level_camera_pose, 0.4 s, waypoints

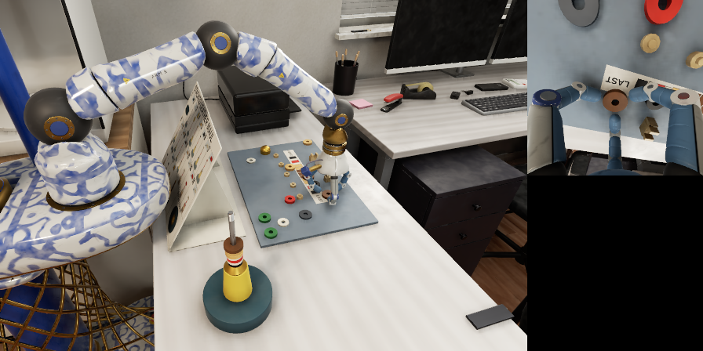R 179 594 748, 1 100 0, -3 0 100, 43, tips 0 -30 132, 26 15 133, -26 15 132. Base. Camera 607, -1 57 82, 100 1 0
R545648437501600500497500600043t500500500i500500500m500500500 B500500500

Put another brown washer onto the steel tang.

R545650437501600500497500600037t500502500i496498500m504498500
